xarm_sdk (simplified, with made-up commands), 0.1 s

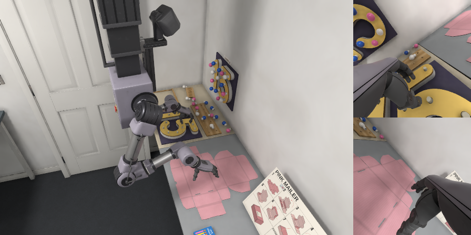R 294 -303 964, 1 -11 -99, 100 8 0, 96, tips 15 -12 123, 26 105 124, 5 106 125, -16 106 122, -40 102 103. L 394 257 878, 2 -7 -100, -99 12 -3, 46, tips 15 -16 125, 23 -78 126, 5 -78 126, -11 -40 66, -27 -38 59. Base. Camera -103 -1081 2082, 23 74 -63, 95 -31 -2
right.set_servo_cartesian([294.0, -302.8, 964.0, -179.8, 6.5, 94.4])
right.set_gripper_position(850)
right.move_thumb(15.0, -12.1, 123.1)
right.move_index(25.9, 105.4, 124.4)
right.move_middle(5.0, 106.3, 125.3)
right.move_ring(-16.1, 106.2, 121.7)
right.move_little(-39.7, 102.0, 103.2)
left.set_servo_cartesian([393.5, 257.4, 878.4, -178.3, -4.1, -96.9])
left.set_gripper_position(410)
left.move_thumb(15.0, -16.2, 124.8)
left.move_index(23.2, -77.5, 125.7)
left.move_middle(5.0, -77.5, 125.6)
left.move_ring(-11.3, -40.1, 66.1)
left.move_little(-27.0, -37.6, 59.4)
base.move(0.0, 0.0, 0.0)

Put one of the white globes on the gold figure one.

right.set_servo_cartesian([295.0, -303.1, 964.6, -179.9, 6.5, 94.4])
right.move_thumb(15.0, -12.0, 123.1)
left.set_servo_cartesian([445.6, 251.2, 882.9, -175.6, -10.6, -94.5])
left.set_gripper_position(373)
left.move_thumb(15.0, -17.8, 124.3)
left.move_index(23.4, -75.0, 125.7)
left.move_middle(5.0, -74.2, 125.6)
left.move_ring(-11.5, -40.1, 66.2)
left.move_little(-27.1, -37.7, 59.3)
base.move(0.1, 0.2, 0.0)
